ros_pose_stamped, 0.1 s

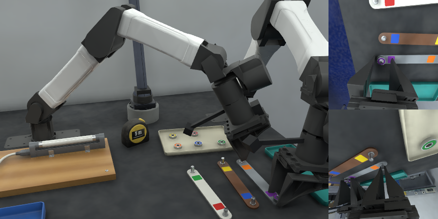R 329 175 21, 18 47 -87, -93 38 1, 7. L 479 173 18, 0 -15 -99, -98 21 -4, 42. Camera 944 -189 434, -89 24 -39, 27 96 0
right_pose: {position: {x: 0.3286, y: 0.1751, z: 0.0212}, orientation: {x: -0.538, y: 0.802, z: 0.149, w: 0.213}}
right_gripper: {position: 0.0070}
left_pose: {position: {x: 0.4790, y: 0.1730, z: 0.0176}, orientation: {x: 0.627, y: -0.775, z: 0.062, w: 0.047}}
left_gripper: {position: 0.0420}

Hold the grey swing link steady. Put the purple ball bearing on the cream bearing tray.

right_pose: {position: {x: 0.3276, y: 0.1757, z: 0.0213}, orientation: {x: -0.539, y: 0.801, z: 0.150, w: 0.212}}
right_gripper: {position: 0.0000}
left_pose: {position: {x: 0.4815, y: 0.1726, z: 0.0175}, orientation: {x: 0.626, y: -0.776, z: 0.066, w: 0.044}}
left_gripper: {position: 0.0112}
